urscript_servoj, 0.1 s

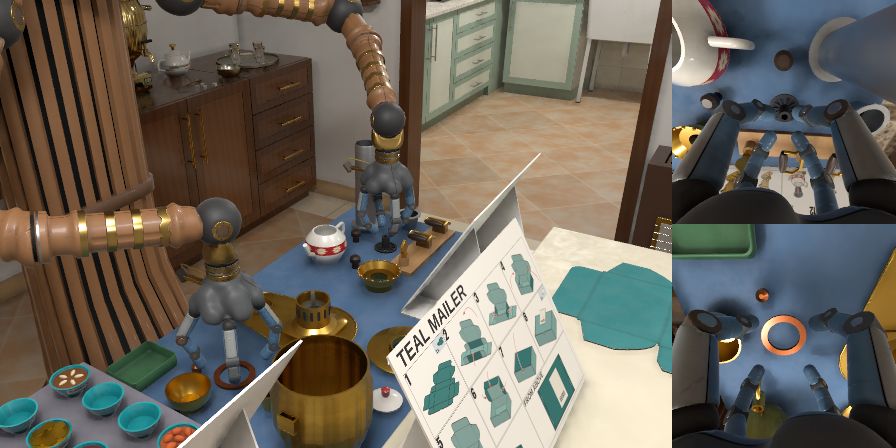R joints 55 60 -107 105 56 -84 12, 589 -211 749, 0 0 -100, 72 70 0, 100, tips 0 -60 179, 59 0 178, 0 60 179, -59 0 179. L joints 64 81 -120 105 72 -64 6, 582 383 766, 0 0 -100, -76 65 0, 40, tips 0 30 179, 30 0 178, 0 -30 178, -30 0 178. Torso joints 356. Base. Camera 1297 -897 1504, -50 74 -45, 83 55 -2
servoj([0.9671, 1.0426, -1.8629, 1.8351, 0.9790, -1.4582, 0.2079]) # right
rq_move(125) # right
set_thumb([0.000, -0.060, 0.179]) # right
set_index([0.059, 0.000, 0.178]) # right
set_middle([0.000, 0.060, 0.179]) # right
set_ring([-0.059, 0.000, 0.179]) # right
servoj([1.1256, 1.4107, -2.1004, 1.8249, 1.2534, -1.1121, 0.1074]) # left
rq_move(203) # left
set_thumb([0.000, 0.030, 0.179]) # left
set_index([0.030, 0.000, 0.178]) # left
set_middle([0.000, -0.030, 0.178]) # left
set_ring([-0.030, 0.000, 0.178]) # left
set_torso([0.356])
set_base([0.000, 0.000, 0.0000])

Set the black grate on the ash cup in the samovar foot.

rq_move(124) # right
servoj([1.1208, 1.3834, -2.1155, 1.7972, 1.2325, -1.0992, 0.1007]) # left
set_index([0.030, 0.000, 0.179]) # left
set_middle([0.000, -0.030, 0.179]) # left
set_ring([-0.030, 0.000, 0.179]) # left
set_base([0.000, 0.000, 0.0003])
